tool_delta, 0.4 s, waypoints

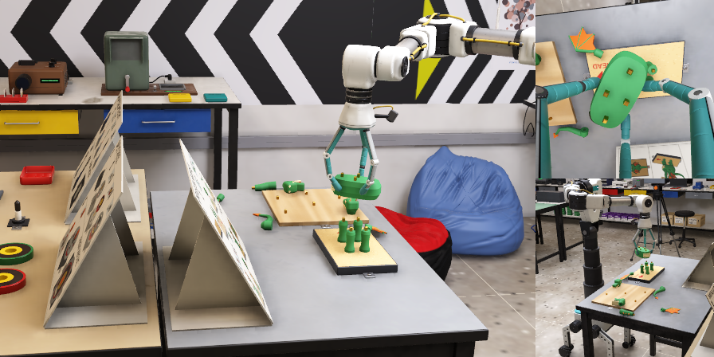R 217 551 1760, 0 100 0, -44 0 -90, 61, tips 0 -45 199, 28 15 198, -28 18 198. Base. Camera 709, 1 29 96, 100 -3 0

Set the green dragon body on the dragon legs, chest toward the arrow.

R503516523499500567484t500527496i497485497m508479496 B500500500
